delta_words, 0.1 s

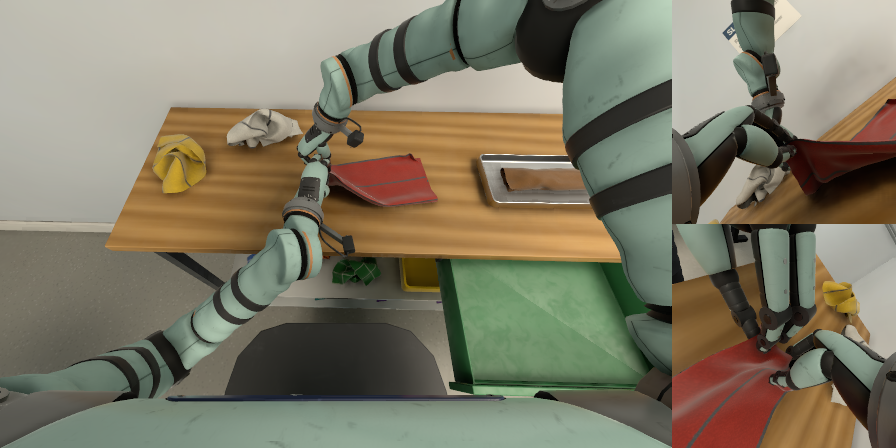R -30 457 384, 27 96 1, -96 27 -4, 0, tips 12 31 106, 22 42 105, 3 43 106. L -20 410 329, 16 70 70, -2 71 -71, 0, tips 14 -37 102, 17 -49 105, 3 -47 104. Base. Head 0 55. Camera 1355, 0 88 47, 100 0 0

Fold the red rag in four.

R down 8 tipaway 0t502516494i495492496m500496497 L right 0 open 1t500494498i500507498m500502499
